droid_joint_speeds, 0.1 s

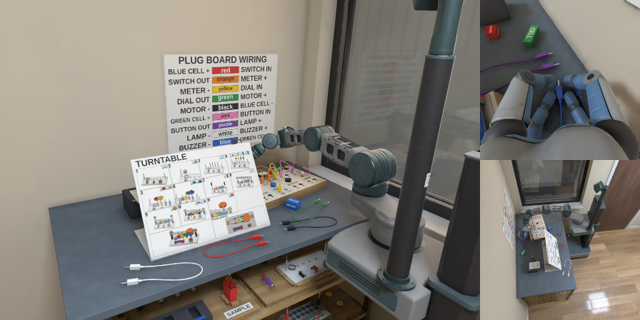R joints 19 -17 75 39 -55 25 110, 814 177 28, 33 73 -60, 47 -68 -57, 30, tips 0 -24 157, 23 0 157, 0 25 157, -25 0 157. Torso joints 562. Base. Camera -468 866 610, 81 -49 -33, -51 -86 2

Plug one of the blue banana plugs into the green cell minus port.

[0.04, -0.06, -0.05, 0.06, 0.02, -0.01, -0.01, 0.79, 0.000, 0.000, 0.000, 0.000, 0.000, 0.000, 0.000, -0.015, -0.006, 0.010, 0.000, -0.006, 0.000, 0.000, 0.000, 0.00]
